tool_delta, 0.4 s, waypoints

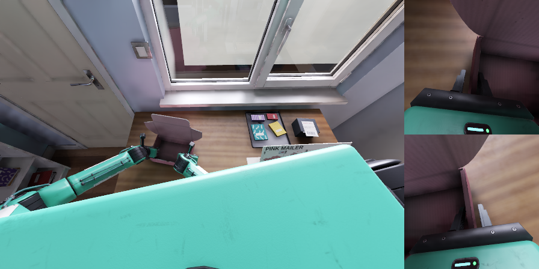R -68 836 328, 11 84 54, 98 0 -21, 32. L -297 828 373, 12 82 55, 98 0 -22, 30. Base. Head -12 60. Camera 864, 0 87 50, 100 0 0

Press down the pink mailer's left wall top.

R500499500500500500500 L500500505499497500500 B500500500
